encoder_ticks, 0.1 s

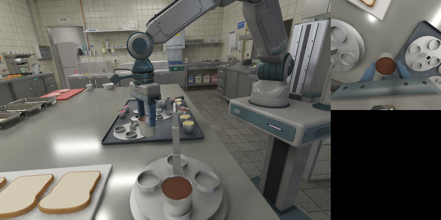R joints -24 43 -31 86 25 58 -31, 639 42 969, 0 0 -100, 31 -95 0, 56. Torso joints 544. Camera 728 522 1170, -29 -90 -33, -95 32 -5
1774,2541,1694,3022,2330,2705,1690,56,544

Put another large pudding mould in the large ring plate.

1749,2579,1704,2925,2328,2756,1758,46,545
